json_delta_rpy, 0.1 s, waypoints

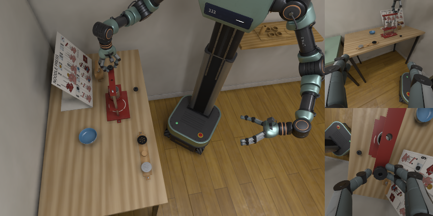R 466 -463 272, 0 0 -100, 85 -53 0, 31, tips 0 -25 146, 12 23 146, -12 23 147. L 445 301 255, 29 -86 -41, -96 -27 -11, 126, tips 0 75 145, 12 -74 147, -12 -74 147. Base. Camera 1066 151 1152, -49 -23 -84, -49 87 5

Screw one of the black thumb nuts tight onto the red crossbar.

{"right": {"position": {"x": -1.2, "y": -1.5, "z": 0.0}, "rotation": {"roll": 0.1, "pitch": 0.0, "yaw": 50.7}, "thumb": {"thumb_x": 0.0, "thumb_y": -0.1, "thumb_z": 0.0}, "index": {"index_x": 0.0, "index_y": 0.1, "index_z": -0.1}, "middle": {"middle_x": 0.0, "middle_y": -1.2, "middle_z": -0.6}}, "left": {"position": {"x": -0.5, "y": -0.5, "z": 0.3}}, "base": {"forward": 0.9, "left": -0.1, "turn_left": 0.0}}
